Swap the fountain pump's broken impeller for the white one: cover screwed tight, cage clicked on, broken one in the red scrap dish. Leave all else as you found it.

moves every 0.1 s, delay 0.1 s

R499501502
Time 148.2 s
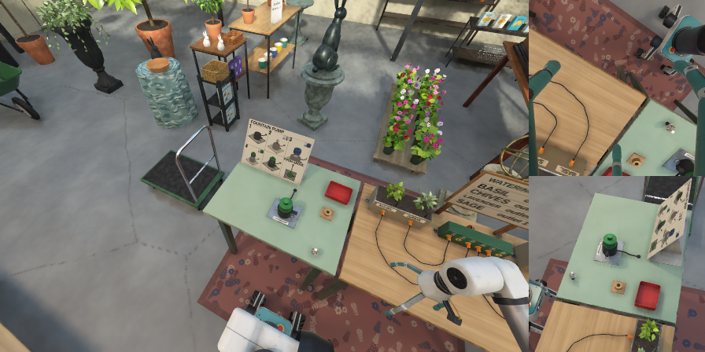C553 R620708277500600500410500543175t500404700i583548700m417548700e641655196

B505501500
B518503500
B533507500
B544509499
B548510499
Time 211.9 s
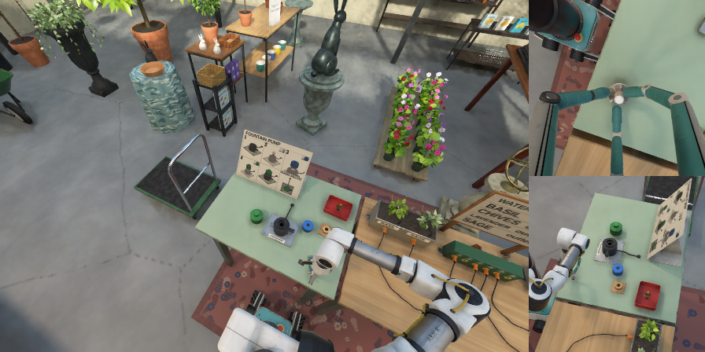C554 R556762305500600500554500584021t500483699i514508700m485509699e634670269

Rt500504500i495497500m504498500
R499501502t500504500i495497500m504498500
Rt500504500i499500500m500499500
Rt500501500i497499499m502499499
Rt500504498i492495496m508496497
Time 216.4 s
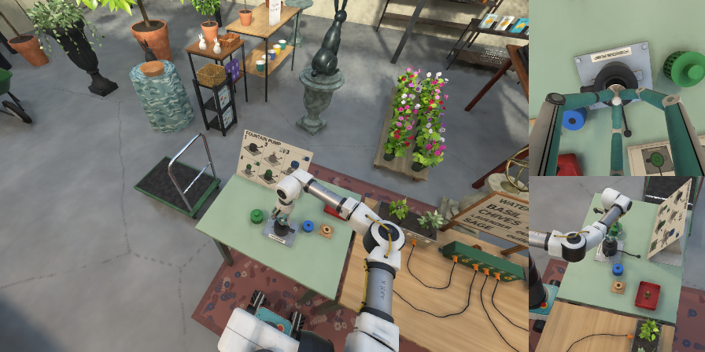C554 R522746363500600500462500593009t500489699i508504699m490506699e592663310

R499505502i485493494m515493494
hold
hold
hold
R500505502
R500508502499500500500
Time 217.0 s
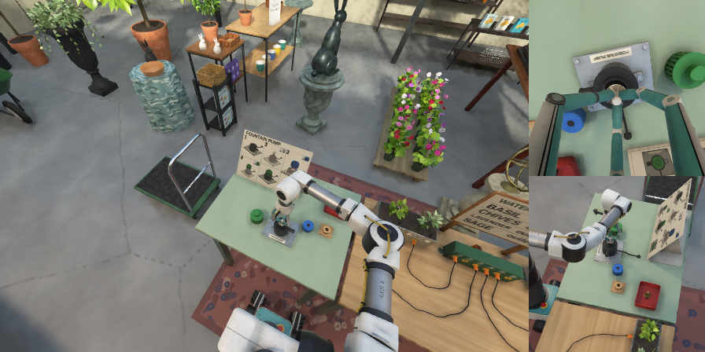C554 R522748363500600500462500593009t500490699i508505699m490506699e592664310

R500512502
R499513502
R499514501
R499512501
hold
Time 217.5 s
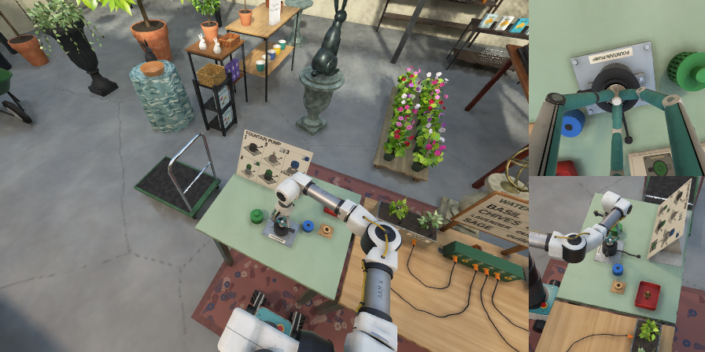C554 R522752363500600500462500593009t500490699i508505699m490506699e592667310

hold
hold
Rt500507498i489494496m511494496
R500502502t500502500i496498499m504498499
Rt500499500i501500500m499500500
Rt500499500i501501500m499501500
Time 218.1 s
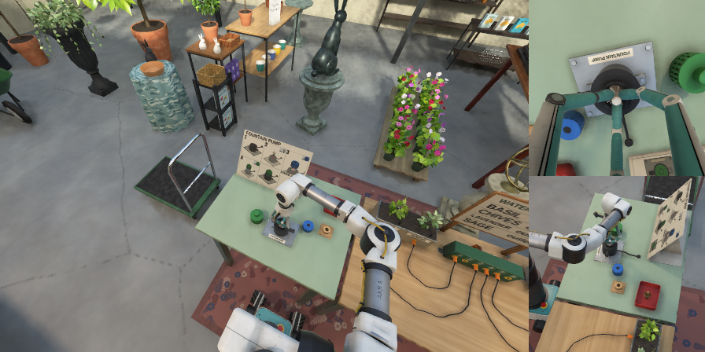C554 R522753363500600500462500593010t500489699i509505700m489506699e592667310

Rt500498500i501501500m498501500
Rt500498500i502501500m498501500
Rt500494500i506504500m496503500
Rt500489500i514508500m491505500
Rt500484500i520512499m487508500
Rt500482500i521512499m484509500
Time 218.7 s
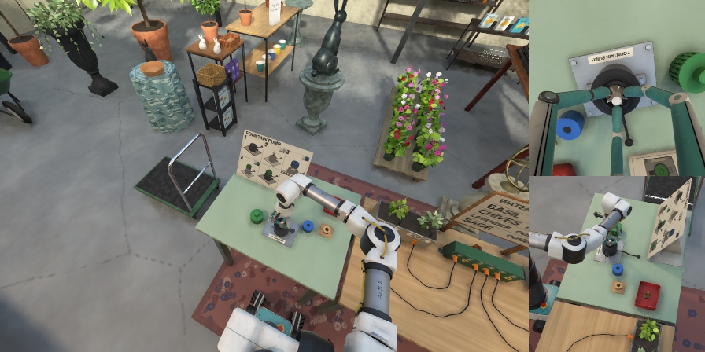C554 R522753363500600500462500593030t500479699i518511700m482511700e592667310

Rt500482500i518511499m484509500
Rt500487500i509505500m488507500
Ri503502501
Ri499499501
hold
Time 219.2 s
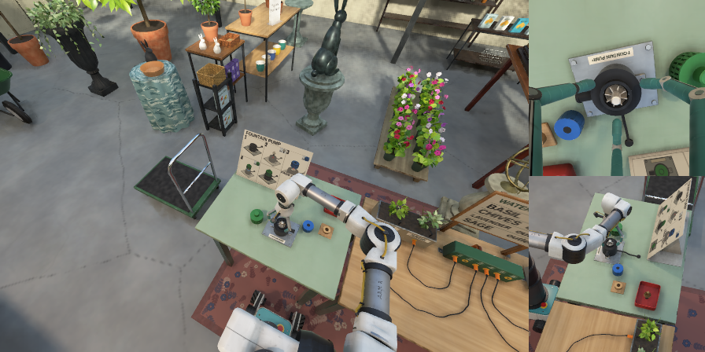C554 R522753363500600500462500593075t500457699i538522700m463522700e592667310

hold
R499500502
R499495502
R500488502
R506478502
R515472502
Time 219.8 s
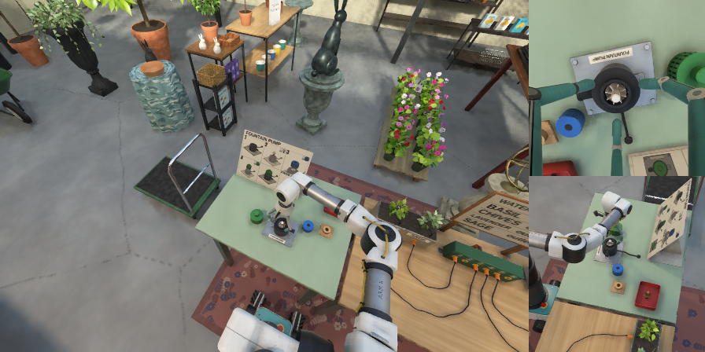C554 R523750363500600500462500593074t500457699i538521700m462522700e592666310

R531479504500503500500
R546491505500506500500
R556502506500507500500
R559505507500507500500
R558509506499507500500
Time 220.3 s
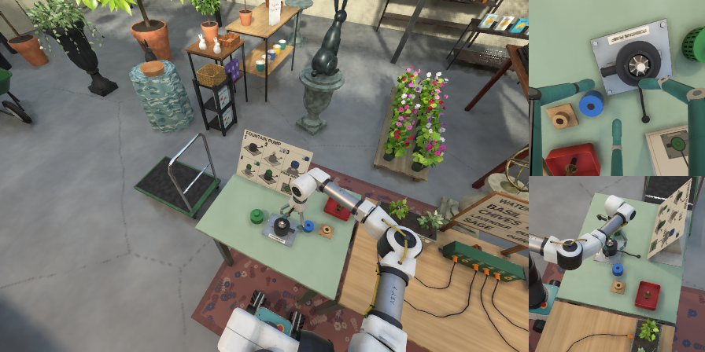C554 R540744364500600500468500595074t500457699i538521700m462522700e602662305

R554513506499507500500
R540521505
R524528504
R510527502
R503521502
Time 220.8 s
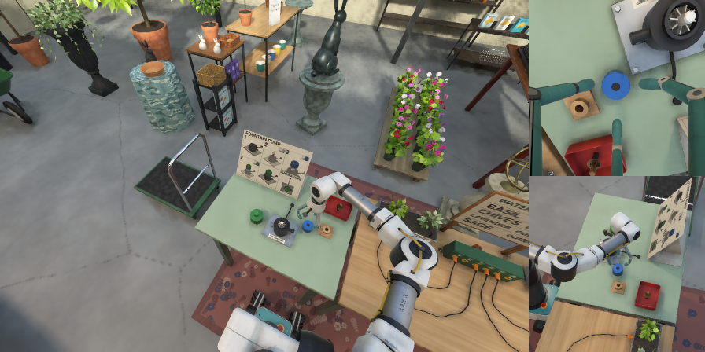C554 R558751366500600499475500597074t500457699i538521700m462522700e611665298

R500513502
hold
hold
hold
R500511501t500502500i498499500m502499500
R500522501t500504500i494497499m506497499
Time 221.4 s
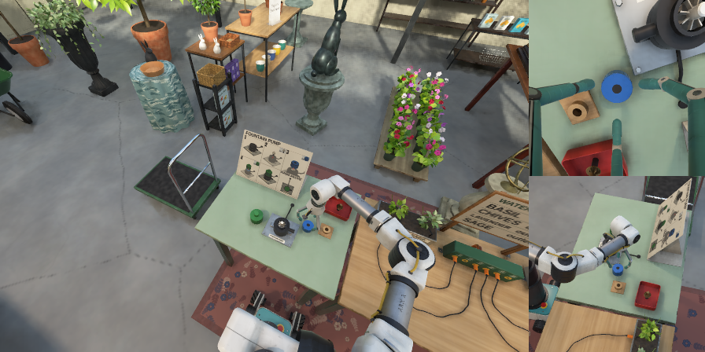C554 R558755366500600500475500597074t500457699i538521700m462522700e611668298

R500532501t500502500i499499500m502499500
R499535501501500500500
R500529501
R499522501
Rm499500500
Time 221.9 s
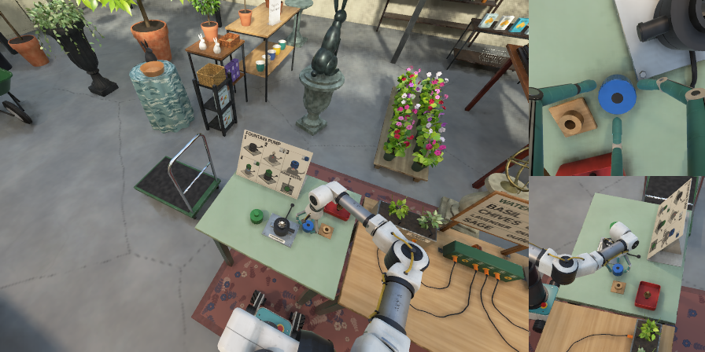C554 R558767365500600500475500597069t500459699i536520700m465521700e610674297

R499506502
hold
hold
Rt500505500i495498500m504498500
hold
Ri495498500m504498500
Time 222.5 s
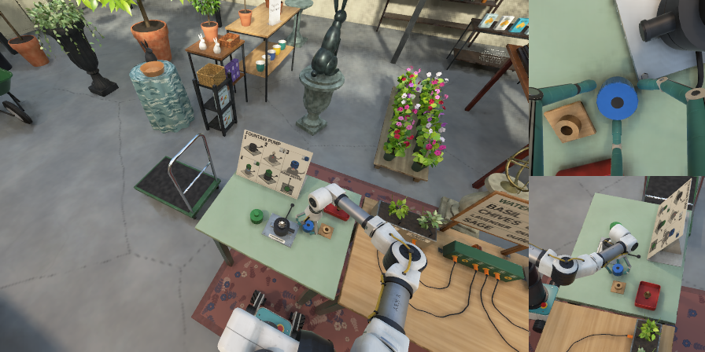C554 R558769365500600501475499597068t500460699i535520700m465520700e609675297

Rt500504500i495497500m504497500
Rt500504500i495497500m504497500
Rt500504500i495497500m504497500
Rt500500501i499499500m501500500
Rt500516496i479488493m522488494
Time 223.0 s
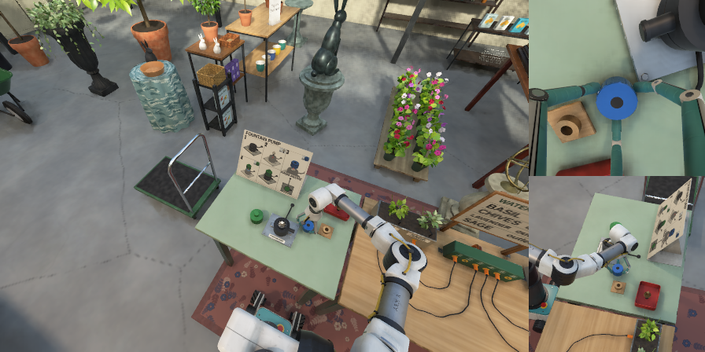C554 R558769365500600501475499597055t500466699i529517700m470517700e610675297

Rt500533489i459476482m542477483
Rt500546481i445468470m556468471
R500497501t500543483i445468471
R500487501t500541485
R500472502t500539486
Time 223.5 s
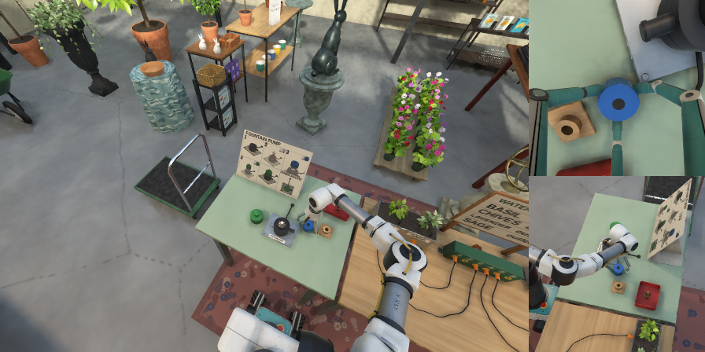C554 R558768365500600501475499597050t500471697i527517699m471517699e610675297

R500457502t500539485m556467471
R497447502
R492443501
R479451500499497500500
R462467499499491500500
